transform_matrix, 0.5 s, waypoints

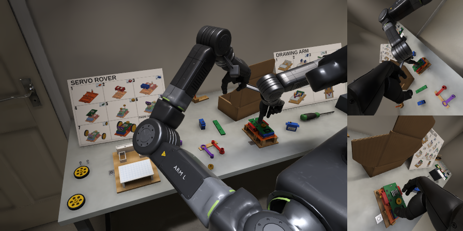R 421 -289 111, 0 0 -100, 35 -94 0, 46, tips 22 12 125, 24 74 125, 7 72 125, -10 40 66, -21 39 59. L 438 -91 302, 29 -8 -95, 26 97 0, 22, tips 15 -21 124, 16 -72 125, 6 -44 74, -10 -40 66, -22 -39 59. Base. Camera -22 424 667, 70 -42 -57, -54 -84 -4
right matrix: 0.937 0.349 0.004 0.421 0.349 -0.937 -0.003 -0.289 0.003 0.004 -1.000 0.111; gripper: 0.046; thumb: 0.022 0.012 0.125; index: 0.024 0.074 0.125; middle: 0.007 0.072 0.125; ring: -0.010 0.040 0.066; little: -0.021 0.039 0.059
left matrix: -0.920 0.260 0.292 0.438 0.247 0.966 -0.081 -0.091 -0.303 -0.003 -0.953 0.302; gripper: 0.022; thumb: 0.015 -0.021 0.124; index: 0.016 -0.072 0.125; middle: 0.006 -0.044 0.074; ring: -0.010 -0.040 0.066; little: -0.022 -0.039 0.059
base: 0.000 0.000 0.000

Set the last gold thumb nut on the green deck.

right matrix: 0.937 0.349 0.003 0.421 0.349 -0.937 -0.001 -0.290 0.002 0.002 -1.000 0.110; gripper: 0.036; thumb: 0.015 0.021 0.124; index: 0.024 0.073 0.125; ring: -0.010 0.040 0.067
left matrix: -0.920 0.260 0.292 0.438 0.247 0.966 -0.081 -0.092 -0.303 -0.002 -0.953 0.301; index: 0.015 -0.071 0.125; little: -0.021 -0.039 0.059
base: 0.000 0.000 -0.001
